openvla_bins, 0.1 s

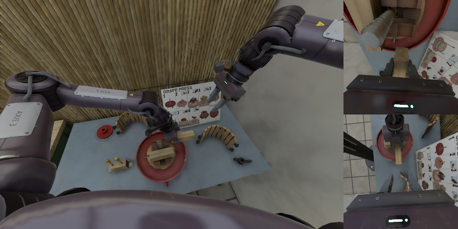R 168 -41 476, -37 64 68, -23 -77 60, 41. L 25 118 607, 36 52 77, -19 -77 61, 33. Base. Camera 731, 0 -62 -78

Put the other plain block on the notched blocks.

128 128 128 128 128 128 96 111 122 128 128 127 127 54 128 128 128
